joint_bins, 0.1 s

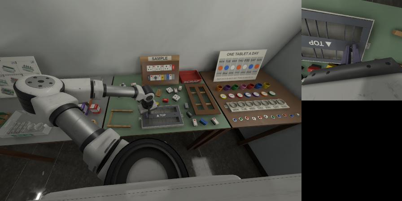R joints -58 107 113 133 92 63 87, 583 -11 43, -1 0 -100, -36 93 1, 7. Torso joints 665. Base. Head -4 53. Camera 244 -6 649, 61 -5 -79, -8 -100 0

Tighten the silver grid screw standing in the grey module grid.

128 128 128 127 127 129 174 0 128 128 128 128 128 128
